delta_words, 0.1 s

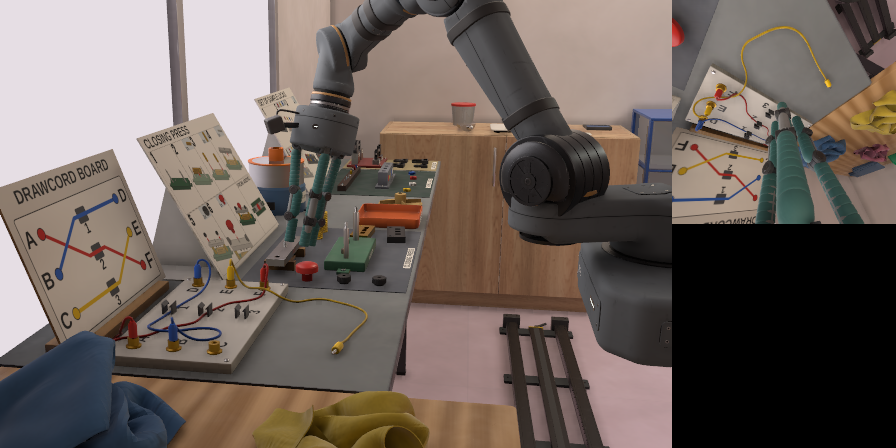R -53 318 1157, -21 96 -20, 94 14 -31, 25. Base. Camera 457, 0 25 97, 100 0 0

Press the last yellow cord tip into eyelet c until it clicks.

R right 21 near 18 tipnear 8 cw 5 tipright 2
